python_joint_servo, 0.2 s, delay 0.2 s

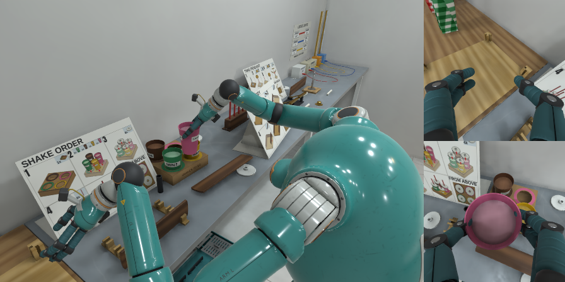R joints 80 37 -37 106 -132 98 -42, 569 -43 233, 62 19 -76, 30 -95 0, 71, tips 0 -47 146, 12 42 147, -12 41 147. L joints 34 57 9 115 16 -108 144, 496 541 203, 50 61 -61, 77 -63 1, 69, tips 0 44 146, 12 -42 147, -12 -42 147. Torso joints 467. Base. Camera -80 709 722, 52 -71 -48, -81 -59 0
right.servo_j([1.404, 0.637, -0.637, 1.859, -2.308, 1.708, -0.726])
right.gripper.move(0.071)
right.move_thumb(0.000, -0.047, 0.146)
right.move_index(0.012, 0.042, 0.147)
right.move_middle(-0.012, 0.041, 0.147)
left.servo_j([0.586, 1.003, 0.162, 2.015, 0.279, -1.878, 2.520])
left.gripper.move(0.069)
left.move_thumb(0.000, 0.044, 0.146)
left.move_index(0.012, -0.042, 0.147)
left.move_middle(-0.012, -0.042, 0.147)
torso.move(0.467)
base.move(0.000, 0.000, 0.000)

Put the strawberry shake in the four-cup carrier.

right.servo_j([1.464, 0.672, -0.605, 1.584, -2.254, 1.578, -0.944])
right.gripper.move(0.056)
right.move_thumb(0.000, -0.026, 0.144)
right.move_index(0.012, 0.024, 0.144)
right.move_middle(-0.012, 0.022, 0.144)
left.servo_j([0.584, 1.003, 0.162, 2.015, 0.279, -1.877, 2.520])
left.move_index(0.012, -0.043, 0.147)
left.move_middle(-0.012, -0.043, 0.147)
